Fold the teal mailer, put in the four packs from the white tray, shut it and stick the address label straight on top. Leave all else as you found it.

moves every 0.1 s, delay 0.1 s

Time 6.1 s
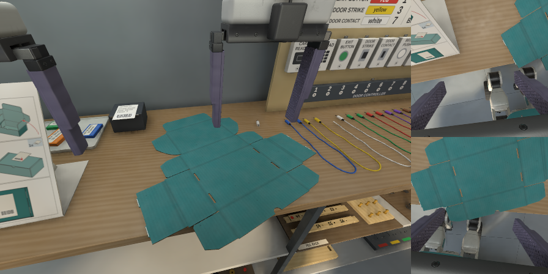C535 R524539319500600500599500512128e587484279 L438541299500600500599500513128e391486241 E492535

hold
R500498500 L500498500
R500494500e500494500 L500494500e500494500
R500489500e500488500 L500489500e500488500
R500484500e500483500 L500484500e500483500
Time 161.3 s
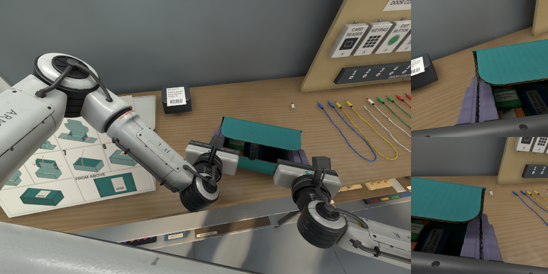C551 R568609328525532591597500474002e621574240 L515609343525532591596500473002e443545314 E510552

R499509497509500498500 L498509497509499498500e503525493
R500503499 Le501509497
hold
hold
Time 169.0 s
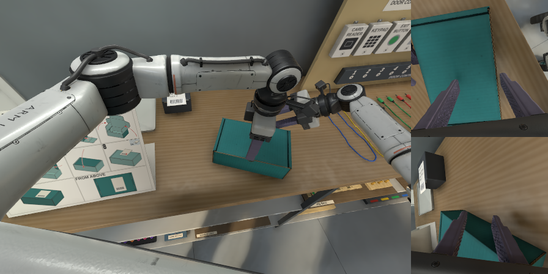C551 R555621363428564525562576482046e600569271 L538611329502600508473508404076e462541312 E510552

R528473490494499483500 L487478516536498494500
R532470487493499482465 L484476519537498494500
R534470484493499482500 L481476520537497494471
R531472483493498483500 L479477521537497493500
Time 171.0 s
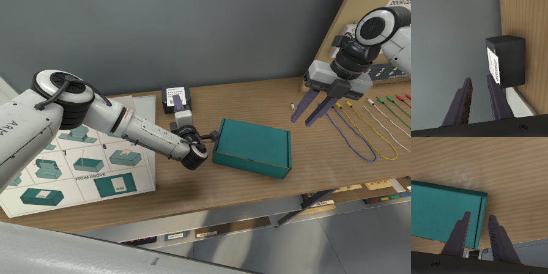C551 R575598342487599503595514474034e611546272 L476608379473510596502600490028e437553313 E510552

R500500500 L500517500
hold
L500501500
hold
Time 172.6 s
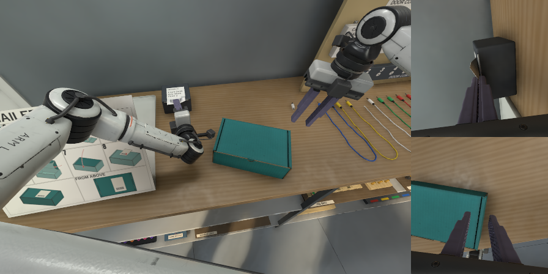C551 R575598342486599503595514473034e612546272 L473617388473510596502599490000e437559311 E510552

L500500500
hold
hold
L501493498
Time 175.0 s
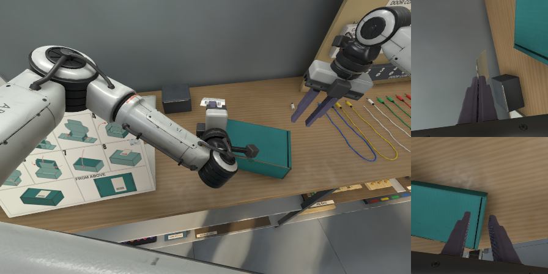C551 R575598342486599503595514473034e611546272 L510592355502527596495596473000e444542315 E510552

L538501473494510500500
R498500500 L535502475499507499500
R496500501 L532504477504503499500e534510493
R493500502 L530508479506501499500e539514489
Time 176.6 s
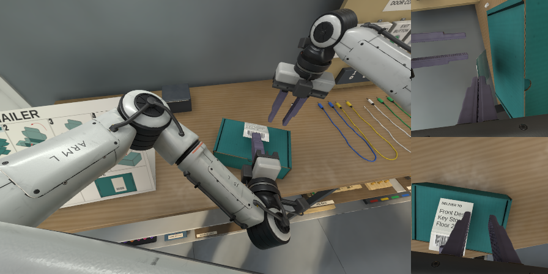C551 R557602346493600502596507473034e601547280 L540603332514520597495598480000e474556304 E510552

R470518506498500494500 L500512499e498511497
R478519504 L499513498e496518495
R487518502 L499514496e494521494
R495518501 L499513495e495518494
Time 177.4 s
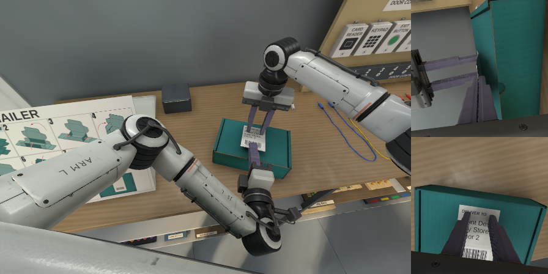C551 R545617348500600499596500473034e586552286 L539612331515520597495598480000e471567301 E510552

L500500499
hold
hold
hold
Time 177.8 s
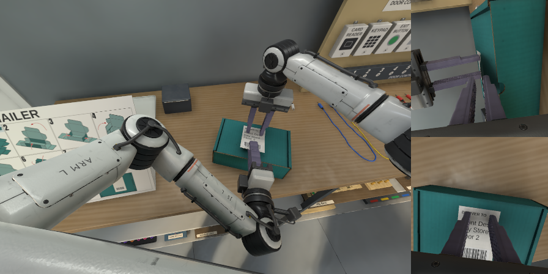C551 R545617348500600500596500473034e586553286 L539612331515520597495598480014e471567301 E510552

L500500499
L499499493e498507497
L498498486e496514494
L497497479e496517492
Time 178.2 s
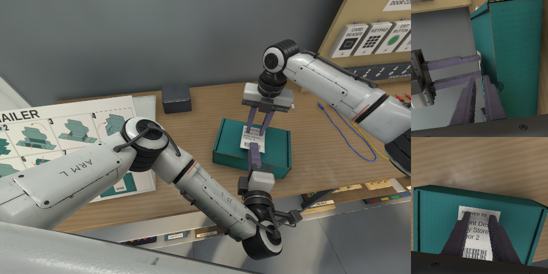C551 R545617348500600500596500473034e586553286 L539612328515520597495598480014e471568300 E510552

L497496478e498516491
L498498486e499510494
hold
L500500500
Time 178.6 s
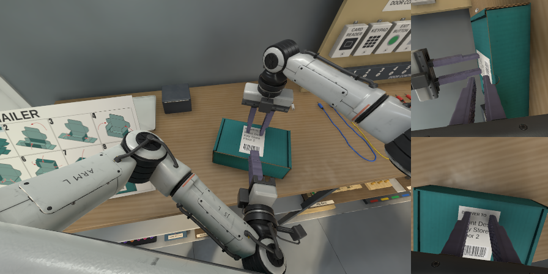C551 R545617348500600500596500473034e586553286 L538611321515521597495598480014e470574297 E510552

hold
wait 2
R500496498 L486499502e483507502
R499491494 L471497504500500500516e464515503
R495491484e513497496 L462494507e456513505
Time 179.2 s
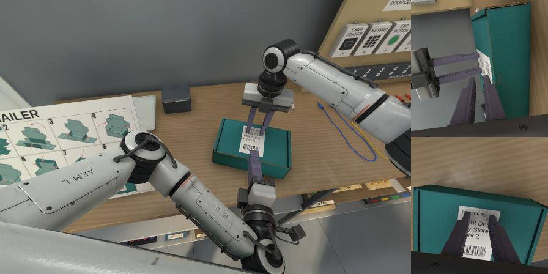C551 R545617348500600499596500473034e586553286 L536610321515520597494598480014e467575297 E510552

R492497474 L461491509500500500536e456505507
R495505479 L460490512e452505504
R498510490 L458489515501499500526e445508498
R499510497 L456490516e441509491
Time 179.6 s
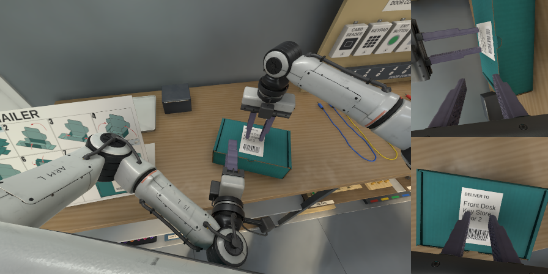C551 R543616340500600500596500473034e592553283 L519607325515521597494598479050e446579300 E510552

R500506499 L458489516501500500520e441506487
R500504500 L463489517e447502485
R500503499 L469491517e458496489
R499497498 L482495511
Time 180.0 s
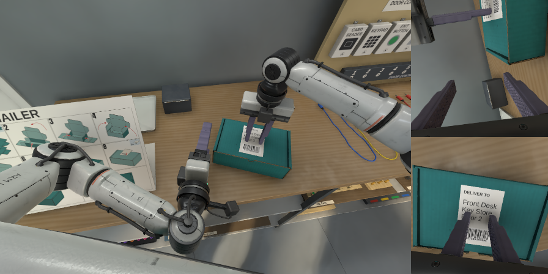C551 R543618339500600500596500473034e592554283 L501602332515521597494598480090e422581296 E510552

R499490494
R496490484500500500500
R493497474 L500500499
R494505479
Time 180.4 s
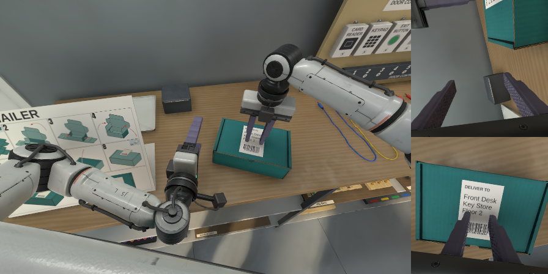C551 R542615336500600500596500473034e594554282 L497601335515520597494598480090e416580294 E510552

R498510490
R499510497
R499508499
hold
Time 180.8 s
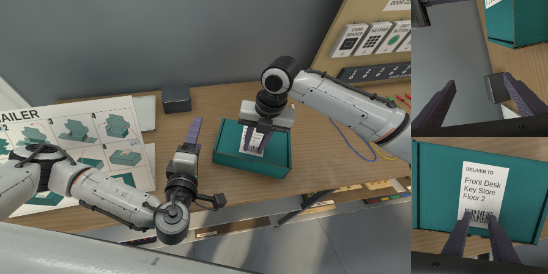C551 R540618330500600500596500473034e596556280 L496601335515520597494598480090e416580294 E510552

hold
hold
hold
R499488500500500500516
R500473500500500500540 L500500501
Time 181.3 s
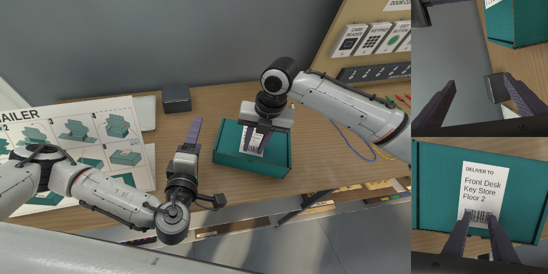C551 R540618330500600500596500473034e596557280 L496601335515520597494598480090e416580294 E510552

R502469500500500501540
R504475498500500502540
R508478497500500502540
R513479497500500501540
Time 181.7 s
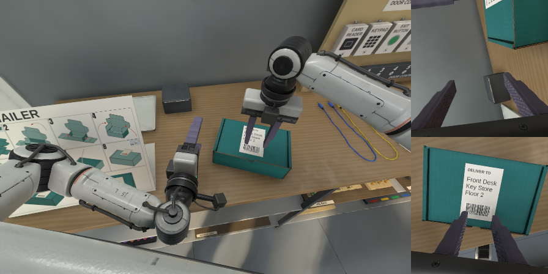C551 R541607329498600500596502473055e598552280 L496601335515520597494598480090e416580294 E510552

R517481495500500501526
R521482494500500502500e519490490
R526483492e522489487
R530485491500500501500e525488483
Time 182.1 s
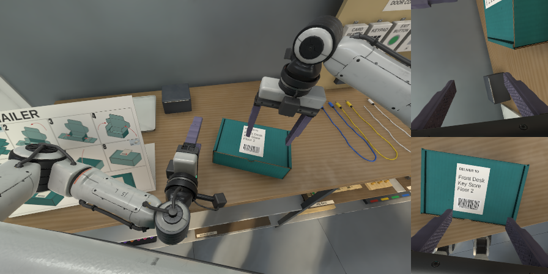C551 R548598327496600501596504473100e604548277 L496601335515520597494598480090e416580294 E510552

R534487489500500501500e528484479
R537488488500500502500e528486476
R541490487500500502500
R545493486
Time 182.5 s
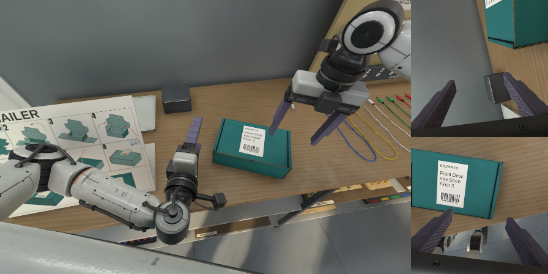C551 R562592323494600502596506473100e616543268 L496601335515520597494598480090e416580294 E510552

R548495485500500501500
R547497485500500502500
R530499490
R511500497
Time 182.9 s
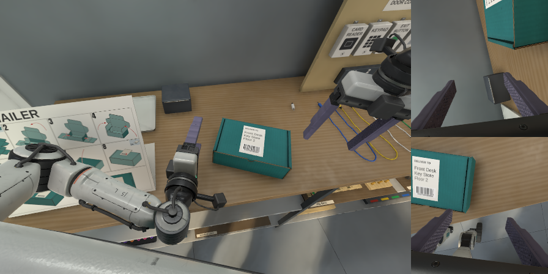C551 R582590316491600503596509473100e627542253 L496601335515520597494598480090e416580294 E510552

hold
hold
hold
hold
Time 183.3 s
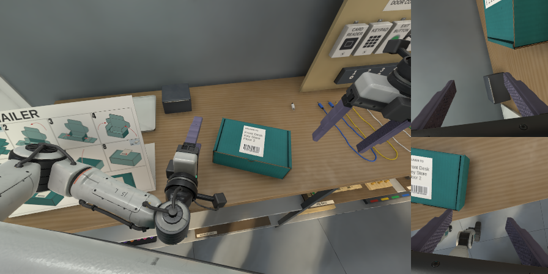C551 R585590315491600502596509473100e628541251 L496601335515520597494598480090e416580294 E510552

hold
hold
hold
hold
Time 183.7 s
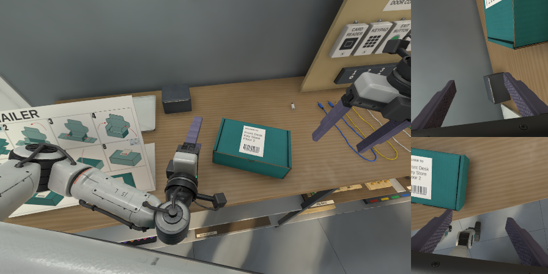C551 R585590315491600502596509473100e628541251 L496601335515520597494598480090e416580294 E510552

hold
hold
hold
hold
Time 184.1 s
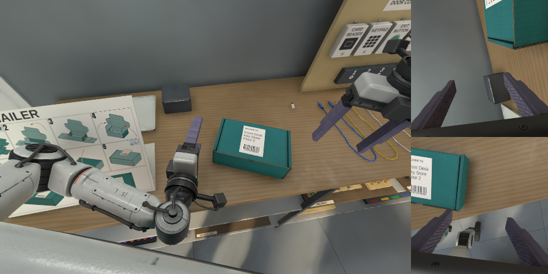C551 R585590315491600502596509473100e628541251 L496601335515520597494598480090e416580294 E510552

done
